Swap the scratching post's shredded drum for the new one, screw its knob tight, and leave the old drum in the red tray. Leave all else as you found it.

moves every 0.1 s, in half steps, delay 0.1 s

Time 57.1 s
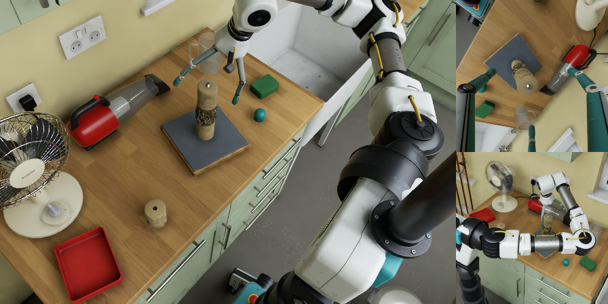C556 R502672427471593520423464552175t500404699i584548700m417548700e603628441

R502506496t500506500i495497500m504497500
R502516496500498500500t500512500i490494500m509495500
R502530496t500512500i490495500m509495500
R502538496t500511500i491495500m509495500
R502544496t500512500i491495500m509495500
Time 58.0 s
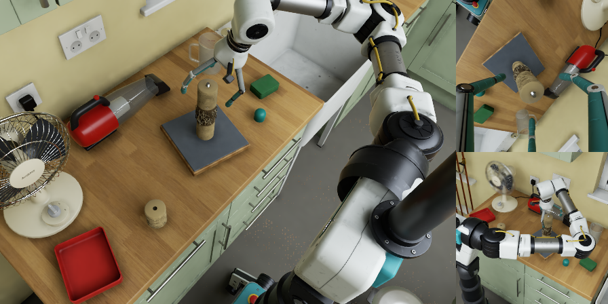C556 R502682427470594520422465552132t500429700i563537700m436537700e605631441

R500528496t500511500i491494500m509495500
R500522496t500511500i490495500m509495500
R499514497t500512500i490495500m509495500
R501508498t500512500i490495500m509494500
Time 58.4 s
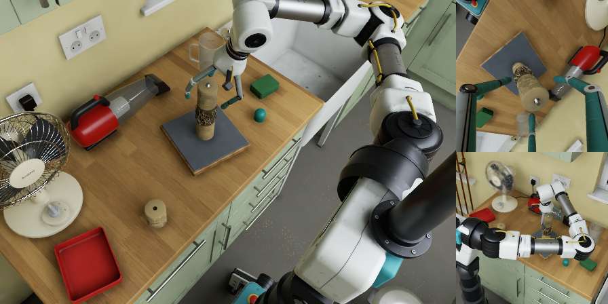C556 R502687427470594520422465552104t500444700i551529700m448530700e606633441

Rt500505500i490494500m510494500
Rt500505500i496497500m510494500
Ri496497500m504498500
Rt500502499m501499499
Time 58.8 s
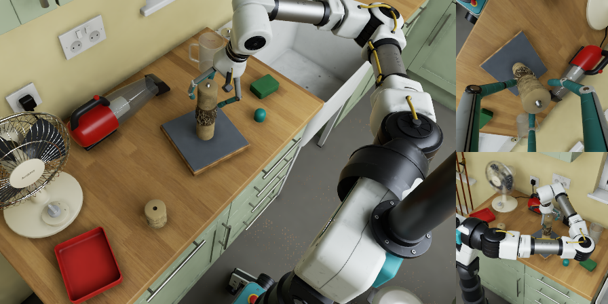C556 R502688427470593520422464552079t500455700i540523700m460523700e606633441

Rt500506499i490495499m507496499
Rt500501500i498499500m502499500
hold
hold
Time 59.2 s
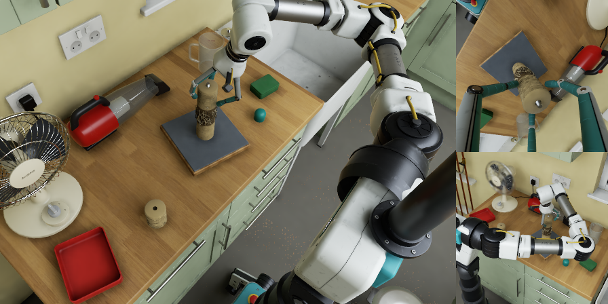C556 R502688427470593520422464552066t500460699i533519699m466520699e606633441

Rt500499500
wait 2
Rt500506500i495497500m505497500
Rt500511500i490494500m510494500
Rt500512500i489494500m511494500
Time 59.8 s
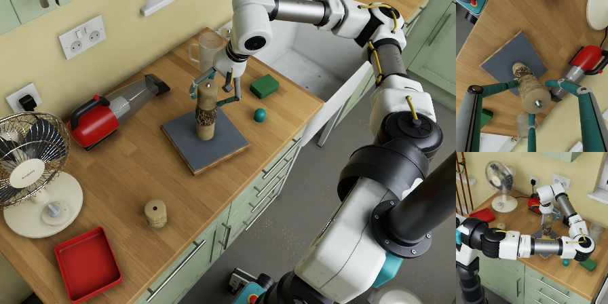C556 R502688427470593520422464552065t500462699i534519700m466519700e606633441

Rt500501500i498499499m502499499
Rt500505499i492495498m506496498
Rt500510497i486491495m513492496
Rt500514496i482489495m517491495
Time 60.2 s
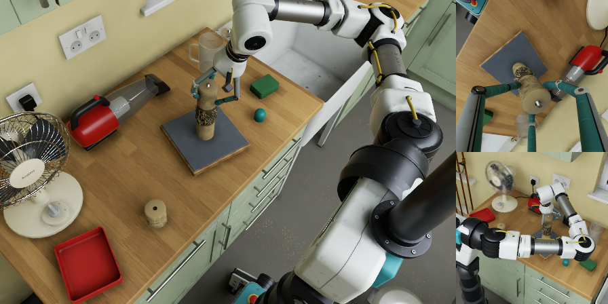C556 R502688427470593520422465552055t500466699i529517700m471516699e606633441

Rt500513497
R500484496i484490496
R500462496m516491496
R500430496
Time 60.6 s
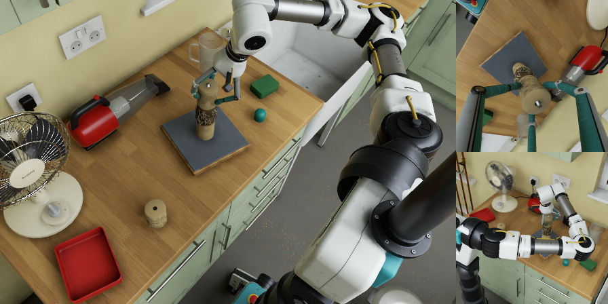C556 R502688427470594519422465552053t500467699i529517699m472516699e606633441

R500402496
R500388496
R500386496
R492396489
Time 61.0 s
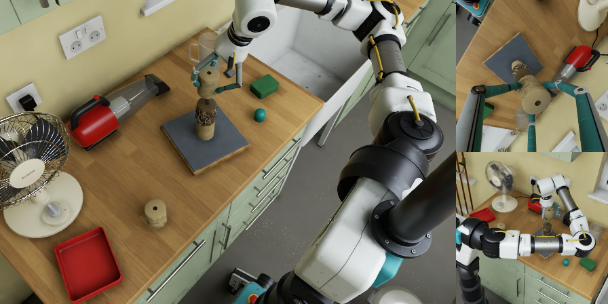C556 R502674427470593519422464552053t500467699i529516699m472516699e604630441

R479408479
R460430464501492498500e448468502
R441458451501480498500
R421486437501468498500
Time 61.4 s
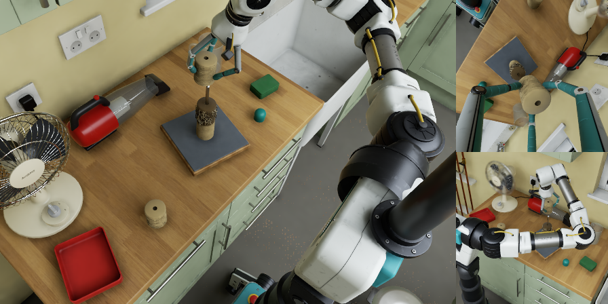C556 R499661424470594519421465550053t500467699i529516699m472516699e598624441

R405510425500464500500
R396530416500462500500
R392550414500462500500
R401572419502464501500
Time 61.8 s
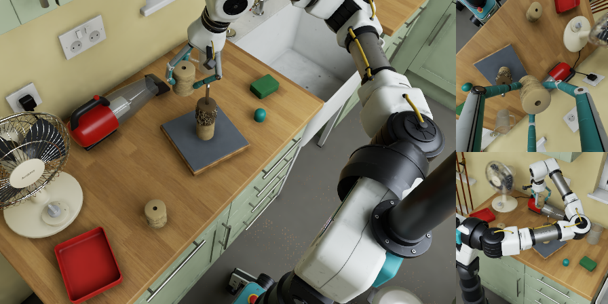C556 R484662413468594513413465535053t500467699i529516699m472516699e584623441

R412594428501472503500
R430614441501482503500
R445628452499490502500
R460638462
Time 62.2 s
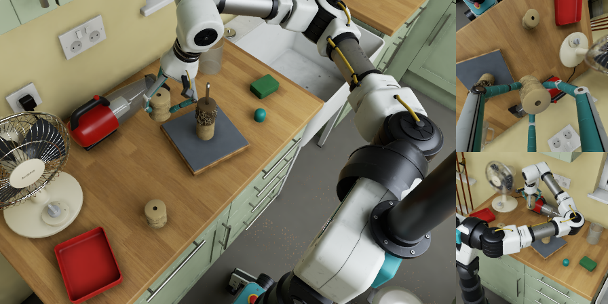C556 R470677402466594509409465522053t500467699i529516699m472516699e571629438

R469642468
R472644474
R476644476
R478636476
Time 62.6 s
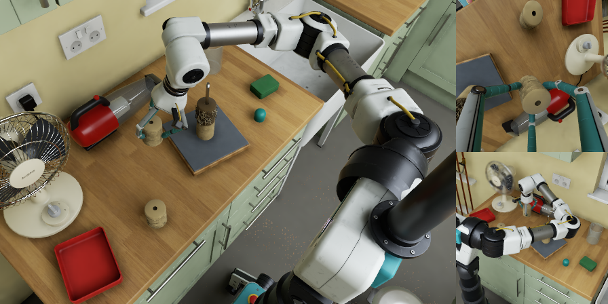C556 R465699398466594508409465521053t500467699i529516699m472516699e566639436

R481620480
R484600482
R489586486
R492574489
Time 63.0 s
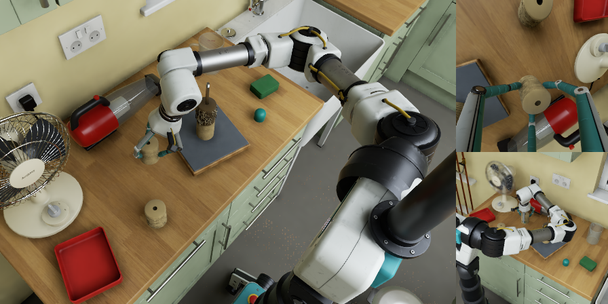C556 R462718395466594508409465521053t500467699i529516699m472516699e564649434

R495570491
R496560494
R500550496
R500534496
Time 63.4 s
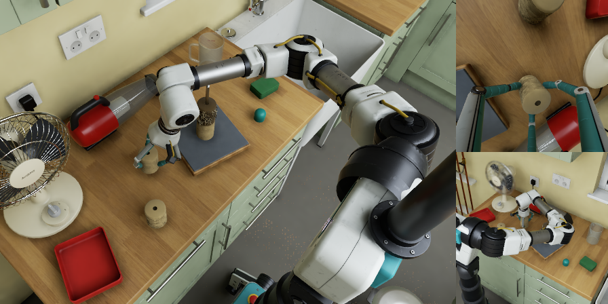C556 R461729395466594508409465521053t500467699i529516699m472516699e563654432

R502520496
hold
hold
hold
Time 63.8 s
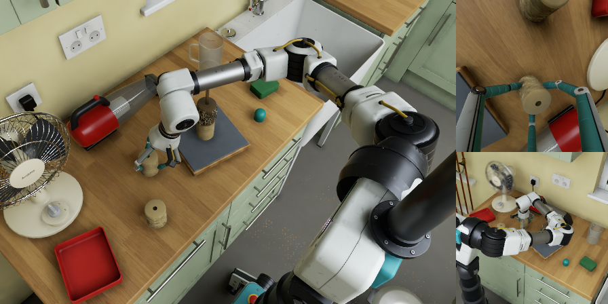C556 R461732394466594508409465521053t500468699i529517699m472517699e563656432

R501498498
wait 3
Rt500507499i490493498m509494498
Rt500501500i498499500m502499500
Rt500499500i501500500m499500500
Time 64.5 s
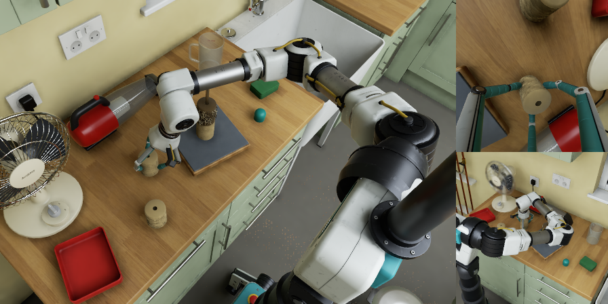C556 R461732394466594508409465521054t500467699i529517699m471517699e563656432

Rt500498500i501501500m499501500
Rt500498500i501500500m499501500
R500498496t500497500i502501500m498501500
Rt500493500i506503500m494503500
hold
Rt500496501
